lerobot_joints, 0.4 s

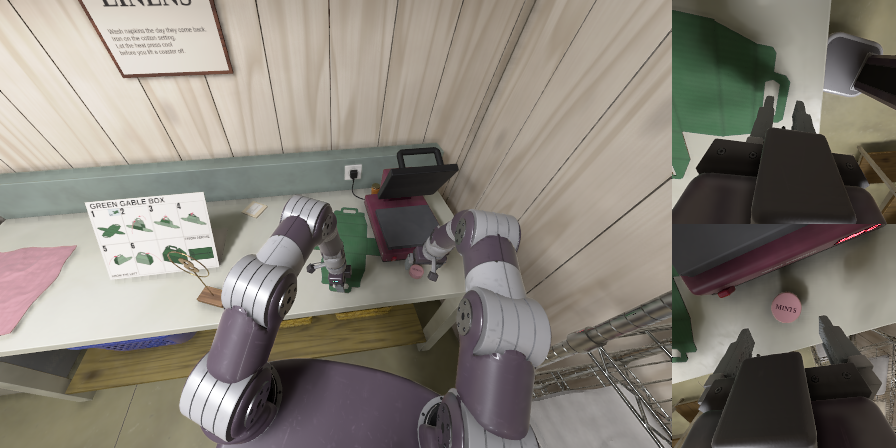R joints 5 54 20 75 8 20 -20, 569 -220 91, 20 3 -98, 15 -99 0, 94. L joints -13 53 24 84 25 19 -99, 465 66 47, 1 -14 -99, -100 -3 0, 29. Torso joints 919. Base. Camera 23 12 868, 67 11 -74, 16 -99 0
{"right_j1.pos": 4.6, "right_j2.pos": 53.5, "right_j3.pos": 19.7, "right_j4.pos": 75.0, "right_j5.pos": 7.8, "right_j6.pos": 20.3, "right_j7.pos": -20.2, "right_grip.pos": 100, "left_j1.pos": -12.7, "left_j2.pos": 52.9, "left_j3.pos": 24.3, "left_j4.pos": 83.6, "left_j5.pos": 25.3, "left_j6.pos": 18.5, "left_j7.pos": -99.3, "left_grip.pos": 31, "t1.pos": 918.7, "forward.pos": 0.0, "left.pos": 0.0, "turn_left.pos": 0.0}

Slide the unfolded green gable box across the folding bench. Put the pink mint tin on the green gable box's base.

{"right_j1.pos": 4.6, "right_j2.pos": 55.4, "right_j3.pos": 19.3, "right_j4.pos": 73.4, "right_j5.pos": 7.8, "right_j6.pos": 20.5, "right_j7.pos": -20.1, "right_grip.pos": 91, "left_j1.pos": -12.5, "left_j2.pos": 54.8, "left_j3.pos": 24.6, "left_j4.pos": 81.9, "left_j5.pos": 26.0, "left_j6.pos": 18.1, "left_j7.pos": -100.2, "left_grip.pos": 31, "t1.pos": 918.6, "forward.pos": 0.0, "left.pos": 0.0, "turn_left.pos": 0.0}
